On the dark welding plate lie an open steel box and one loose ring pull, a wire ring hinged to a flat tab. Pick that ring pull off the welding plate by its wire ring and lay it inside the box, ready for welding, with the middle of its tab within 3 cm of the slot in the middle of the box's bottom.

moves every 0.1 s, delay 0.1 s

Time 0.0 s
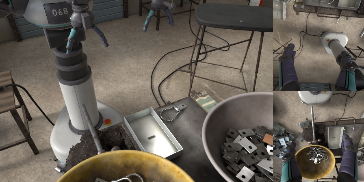C543 R470579376500600500589500545083t500450596i508549597m492549597e418522390 L520587421500600500410500455083t500550596i508451597m492451597e475514433

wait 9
L500500500500501500500
L501502497499508500500t500496500i500504500m500504500
L502505493499515500500t500493500i500507500m500507500
L503510488499518499500t500490497i500510497m500510497
L505515483499519499500t500489493i500510493m500510493
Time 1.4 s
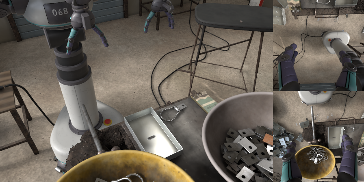C543 R470579376500600500589500545083t500450596i508549597m492549597e418523390 L521589418500600499404500472073t500543596i508458597m492458597e478514433

L506518481499519500500t500491492i500511491m500511491
L506519481499519500500t500492491i500510491m500510491
L505519482499519499500t500491493i500510493m500510493
L505520482499518499500t500490496i500510496m500510496
L505521482498518499500t500491498i500510498m500510498
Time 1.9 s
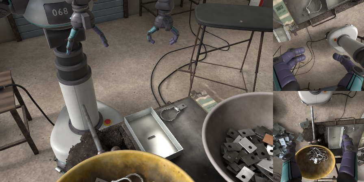C543 R470579376500600500589500545083t500450596i508549597m492549597e418523390 L524600408501600497400501507041t500528585i508475585m492475585e487519429

L505521483498519499500t500491500i500510500m500510500
L504521484499519499500t500492500i500506500m500506500
L504521484499519499500t500491500i500505500m500505500
L505521484499519498500t500495500
L505522485499518498500t500500498i500505498m500505498
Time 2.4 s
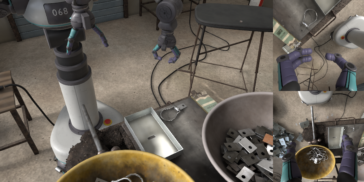C543 R470579376500600500589500545083t500450596i508549597m492549597e418523390 L526611399501600495409503541019t500515584i508485585m492485585e496527424

L504522485499518499500t500504500i500501500m500501500
L504522485499519499500t500501500i500501500m500501500
L504523486499519498500t500498500
L504523486499518498500t500490495i500507497m500507497
L504523486499518498500t500498500i500501500m500501500
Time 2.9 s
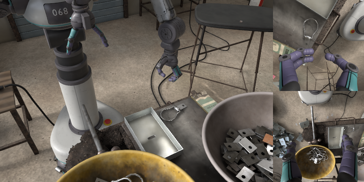C543 R470579376500600500589500545083t500450596i508549597m492549597e418523390 L528623391502600493428506569014t500514583i508488584m492488584e503537419

L504523487499519498500t500498500i500501500m500501500
L504523487499519498500t500502503i500497502m500497502
L504523487499519498500t500501501i500498501m500498501
L503521489499519498500
L503518491499518498500
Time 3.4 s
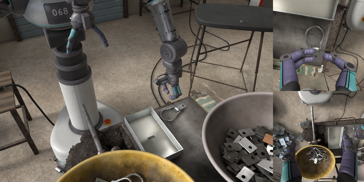C543 R470579376500600500589500545083t500450596i508549597m492549597e418523390 L530636384502600490456510589014t500513584i508488585m492488585e507550416

L502513493499518498500
L501508496500517498500
L500503498500511499500
hold
hold
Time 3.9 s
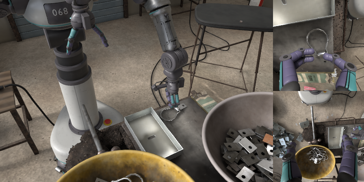C543 R470579376500600500589500545083t500450596i508549597m492549597e418523390 L531640382502599489478511597014t500513584i508488585m492488585e509555415

L498504505
L497510509
L497520509
L497527506
L498524503
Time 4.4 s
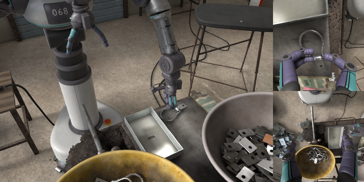C543 R470579376500600500589500545083t500450596i508549597m492549597e418523390 L530648385502599489478511597014t500513584i508488585m492488585e510559415

L499516501
L500509501
L500505500
L500503500
Lt500500501
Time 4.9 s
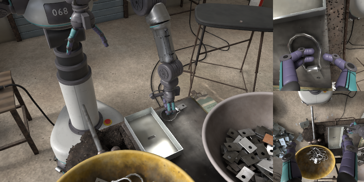C543 R470579376500600500589500545083t500450596i508549597m492549597e418523390 L530653385502599489478511597014t500513583i508488585m492488585e511564415

hold
Lt500501502
Lt500500502i500502500m500502500
L500500500t500496502i500505500m500505500
hold
Li500505500m500505500
Lt500498501i500505500m500505500
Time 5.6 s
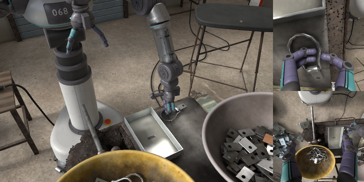C543 R470579376500600500589500545083t500450596i508549597m492549597e418523390 L530653385502599489478511597005t500508583i508492585m492492585e511564415

L500500500t500498501i500505500m500505500
Lt500502501i500501500m500501500
L500500500t500496497i500504497m500504497
Lt500491493i500508494m500508494
L500499500t500488490i500510492m500511492
Lt500489492m500510493
Lt500488492i500511493m500511492
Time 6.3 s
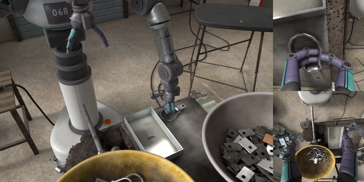C543 R470579376500600500589500545083t500450596i508549597m492549597e418523390 L530652385502599489478511597000t500507582i508495584m492495584e511564415

Li500511494m500511493
hold
hold
L500497500
L499493500
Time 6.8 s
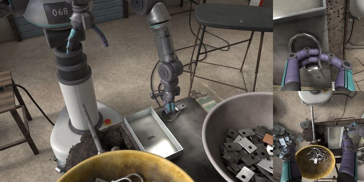C543 R470579376500600500589500545083t500450596i508549597m492549597e418523390 L530652385502599489478511597000t500506583i508496584m492495585e511563415

L499485500
L500477500499502499500
L499474499500508499500
L499474497501515498500
L498475494501519497500
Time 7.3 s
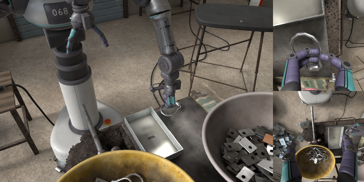C543 R470579376500600500589500545083t500450596i508549597m492549597e418523390 L529642385502599489486511598000t500507583i508496585m492496584e510553416

L496476492501520498500
L494478488501520498500
L493481484501520498500
L491485481501520497500
L490489479501520498500
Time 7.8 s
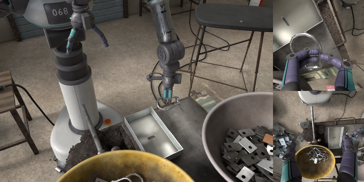C543 R470579376500600500589500545083t500450596i508549597m492549597e418523390 L527631379503599490522509597000t500507583i508496585m492496584e507548416

L490493477501520498500t500488489
L490496477501520498500
L489498477501520498500
L489500477501519498500
L489502476501519498500
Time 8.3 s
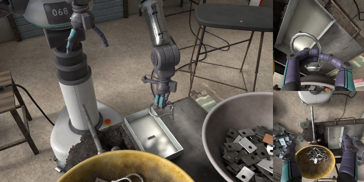C543 R470579376500600500589500545083t500450596i508549597m492549597e418523390 L521629367503600491556506582000t500507583i508496585m492496584e503554412

L490504477501520498500
L491505479501520498500
L492505483501520498500
L495503488500520498500
L497502492500518498500
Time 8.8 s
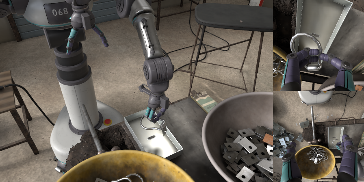C543 R470580376500600500589500545083t500450596i508549597m492549597e418523390 L516631356503600492582502557000t500507583i508496585m492496584e499567408

L499501496501511499500
L499500499
hold
hold
L502509500498507498500
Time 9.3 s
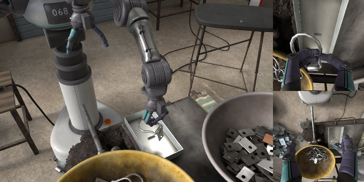C543 R470579376500600500589500545083t500450596i508549597m492549597e418523390 L515631354503600492589501545000t500507583i508496585m492496584e498571408

L505518500497514496500
L505521501497518495500
L504520503499517494500
L499515507504510496500
L494510511508503498500
